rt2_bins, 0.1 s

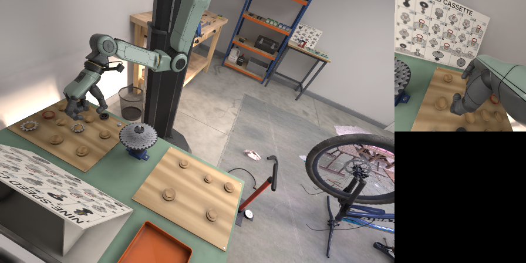R 308 -460 106, 25 11 -96, 44 -90 1, 31, tips 22 21 132, 22 90 132, 8 52 90, -13 48 80. Base. Camera 900 -448 637, -55 48 -68, 43 87 26

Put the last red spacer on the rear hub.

0 117 116 123 126 130 129 195 128 130 128 127 129 130 128 128 128 128 128 128 128 128 128
